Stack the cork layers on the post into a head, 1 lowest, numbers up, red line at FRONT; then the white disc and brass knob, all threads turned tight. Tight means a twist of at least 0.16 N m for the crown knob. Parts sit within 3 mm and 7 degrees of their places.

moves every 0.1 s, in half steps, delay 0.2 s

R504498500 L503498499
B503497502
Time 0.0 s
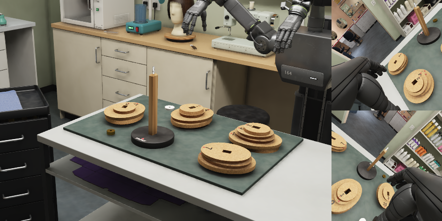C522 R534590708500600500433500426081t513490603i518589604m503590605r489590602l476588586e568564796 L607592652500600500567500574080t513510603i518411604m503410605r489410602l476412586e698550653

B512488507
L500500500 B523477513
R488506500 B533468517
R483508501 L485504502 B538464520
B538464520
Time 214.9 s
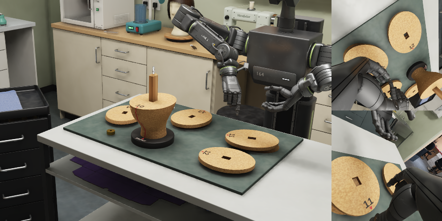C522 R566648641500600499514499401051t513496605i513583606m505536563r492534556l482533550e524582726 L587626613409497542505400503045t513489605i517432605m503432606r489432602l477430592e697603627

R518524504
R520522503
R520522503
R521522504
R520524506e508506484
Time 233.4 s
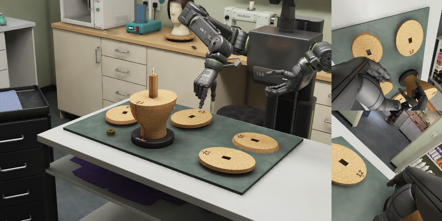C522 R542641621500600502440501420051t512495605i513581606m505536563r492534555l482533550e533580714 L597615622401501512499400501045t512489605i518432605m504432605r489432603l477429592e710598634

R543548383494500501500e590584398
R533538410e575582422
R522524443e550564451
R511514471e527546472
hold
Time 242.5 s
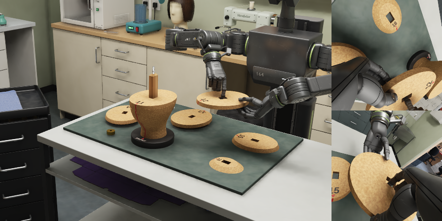C522 R550633640501600500523500403042t513503605i513577606m505538553r491536547l482535543e515604730 L567635618420495560509400503013t513474605i518448605m504448605r489451603l477444592e675606621

Lt500499500i500506500m500505500r500506500l500505500
Li500501500m500505500r500501500l500505500
Lt500494498i500502499m500501499r500501499l500507500
Lt500487497i500504498r500502499l500507500
Lt501482495i500507498m500501499
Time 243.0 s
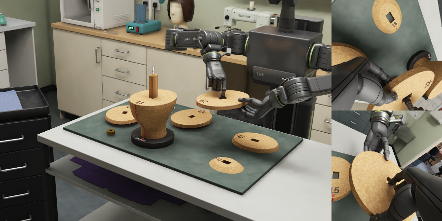C522 R550633640501600500523500403042t514503605i513577605m505538553r491536547l482535542e515604730 L567635618420495560509400503010t513474605i518451606m504452606r489454602l477452592e675606621

Lt501481494i499509497m500504498
Li499509497r501504498
Lr501505498
Rt500515499 Le497520498
R501498503497500501500 Lr501504499e495532497
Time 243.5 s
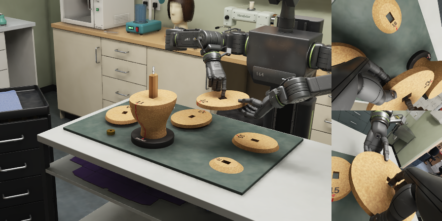C522 R550633640501600500523500403042t514503605i513577605m505538553r491536547l482535542e515604730 L567635618420495560509400503008t513472605i517451606m504452605r489455603l477456592e675606621

Le498550496
Re499502502 L501498503e497554498
Le496552500
hold
hold
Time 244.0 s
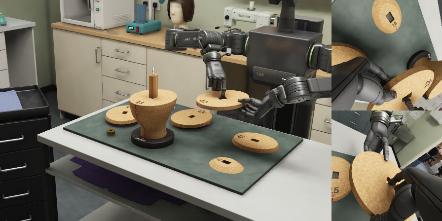C522 R550633640500600499523499403042t513503604i513577605m505538553r491536547l482535542e515604730 L567635618420495560509400503008t513472605i517451606m504452605r489455603l477456592e675614621

hold
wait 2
R501498503500500500500t500510500i501491500
R501496503t500502500i500498500 Lt500483494r501505498
Rt500499500i500501500
Rt500498500i500501500
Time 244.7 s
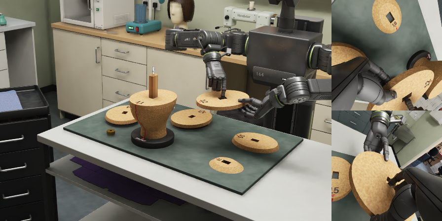C522 R550633640500600499523499403042t513502604i513577605m505538553r491536547l482535542e515604730 L567635618420495560509400503008t513472605i517451606m504452605r489455603l477456592e675616621

Rt500498500i500502500
R502496504t500498500i500502500
R501492506t500494500i500506500m500499502r500500501l500500501
R501484506i500504500m500500505r500497503l501499504
R499474509500498500500m500500505r500498505l500499503
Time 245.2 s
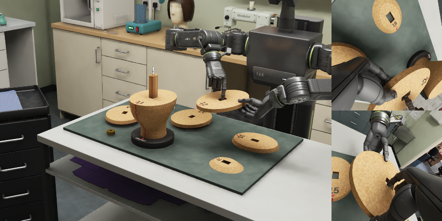C522 R550633640500600499523499403047t513499604i513580605m505537553r491536547l482535542e515604730 L567635618420495560509400503008t514472605i517451606m504453605r490456603l477456592e675616621

R496464514500496500500m500500505r500499503l501499505 Lt498483494i500510496m500503499
R488462535500486500500m500500505r500500502
R477466559500474500500r500500502l501499503
R465478594500456500500m500500503l500499502 L497492505
R452492621502442501500r500500502l500500501e470516597 L487484509502496501500
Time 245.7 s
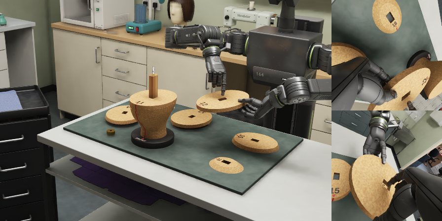C522 R549627644500600499529499404053t513494604i513584605m505537561r491534552l482533548e514603734 L567635618420495560509400503008t514472605i518451606m503453605r490456603l477456592e675616621

R442512634502432501500r500500502l500500501e472516612 L467464515502490501500
R435534630502426501500e481506606 L448444522501484503500
R429562606503424499500r500500502e489508582 L424420530500478504500
R426584581503424499500e495506553 L407400536500472504500
R427600553503428499500e498504518 L393386539500468507500
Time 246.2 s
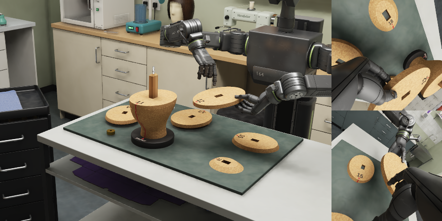C522 R538629665499600500563500423053t513494604i513584605m505537562r492534554l482533550e509605754 L561629620417494555509400503008t514473605i518451606m503453605r490456603l477456592e671612621

R432602533501436498500e500500488 L389380541500466507500
R446584518500450500500e502492478 L385378544499466509500
R462562512499466502500e502492478 L385382544499466509500
R480536506499480502500e502494482 L383402547497464508500e395420547
L381428546499464506500t497483494i499509497e391430557
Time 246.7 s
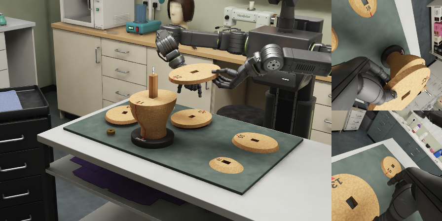C522 R524648674500600501591500459053t513494604i513584605m505537562r492534556l482533550e508605755 L536605628407490534512401506008t514473605i518451605m503453605r490456603l477456592e654596624

L387466545499468506500e395446559
L395496540499472506500e404462560
L419514532499478506500e420478549
L442520521500482504500
L469514511
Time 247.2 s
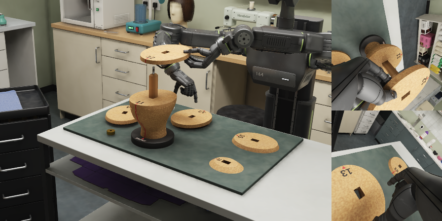C522 R522651675499600500593501463053t513494604i513584605m505537562r492534556l482533550e509604754 L513598635402487515514402510008t513472605i517451606m503453605r490456603l477456592e634585635

L488508504499494502500
L499502502
hold
hold
hold
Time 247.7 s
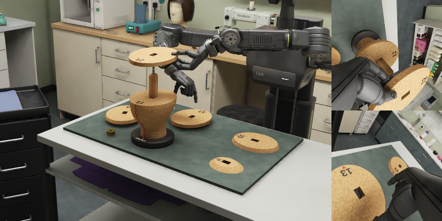C522 R523650675499600500593501463053t513494604i513584605m505537562r492534556l482533550e509604754 L509600636401486510515402511008t513472605i517451606m503453605r490456603l477456592e630584638

hold
hold
R506498499 L507500500
hold
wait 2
R502498501
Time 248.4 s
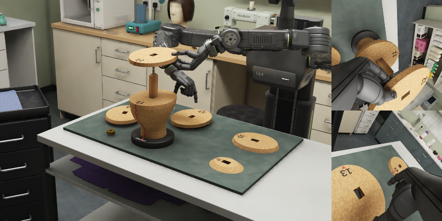C522 R523650674499600500593501463053t513494604i513584605m505537562r492534556l482533550e509604754 L509600636401486510515402511008t513472605i517451606m503453605r490456603l477456592e631584638

hold
Lt496483494m500502499
Ri500501500m500500501
Rt500499500i501502500m500500510r500499504l501500501
Rt500497500i503504500m499508527r499501521l501498512
Rt500496499i504504499m498532539r498523542l499508532
Rt500496499i504503499m498551532r497548542l495534540
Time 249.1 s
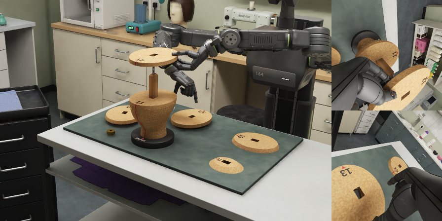C522 R523650674499600500593501463055t513494604i513585605m505536568r492533558l482533551e509604754 L509600636401486510515402511008t513472605i517451606m503452605r490456603l477456592e631584638

Rm499545517r499550526l493552526
Rm500523503r500533508l495545507
Rm500510500r501515499l498527494
Rr500509499
Rm500503500l500505497
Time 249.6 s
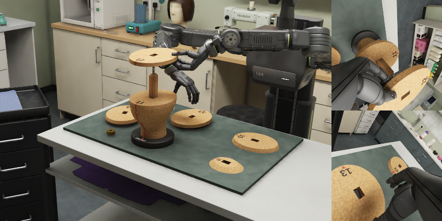C522 R523650674499600500593501463081t513489603i518586605m503586605r490584604l476583589e509604754 L509600636401486510515402511008t513472605i517451606m503452605r490456603l477456592e631584638

Le497520493
L503498502e496536488
Le493550484
Le491552485
hold
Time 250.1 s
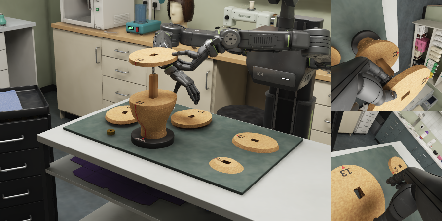C522 R523650675499600500593501463081t513489603i518586605m503589605r490590603l477585587e509604754 L509600637401487510515402511008t513472605i517451606m503452605r490456603l477456592e630587636

hold
L504496500
hold
hold
hold
